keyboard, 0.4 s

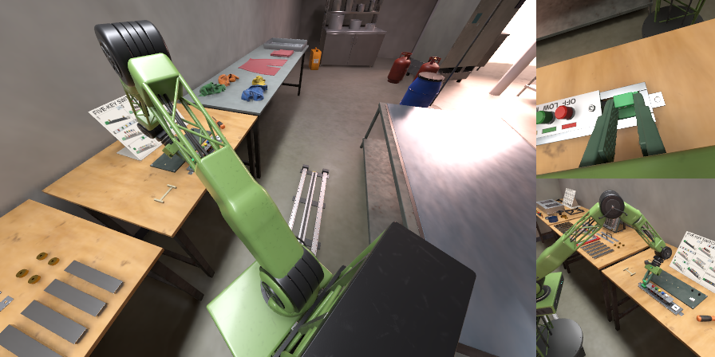R -396 635 704, 63 75 -21, -30 -1 -95, 23. Base. Camera 676, 0 74 68, 100 0 0

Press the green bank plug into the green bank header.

> d1 f1 s1 x8
